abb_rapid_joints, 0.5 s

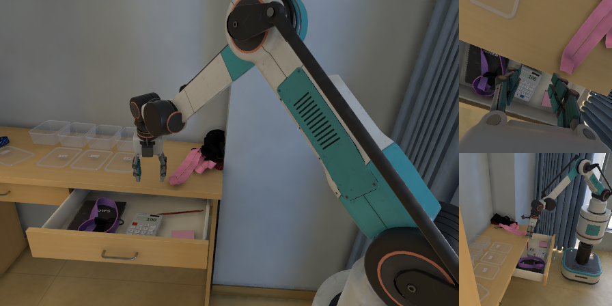R joints 45 52 131 -6 81 37, 547 -561 824, 3 -19 -98, -99 -14 0, 65. Torso joints 60. Camera 325 286 1341, -4 -90 -44, -100 0 9
MoveAbsJ [45.3,52.0,130.5,-6.5,80.9,36.9], vmax, fine, tool0;
g_MoveTo 65.4;
Set_torso [59.7];

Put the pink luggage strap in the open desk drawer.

MoveAbsJ [51.8,51.4,132.7,-5.7,79.3,28.4], vmax, fine, tool0;
g_MoveTo 66.3;
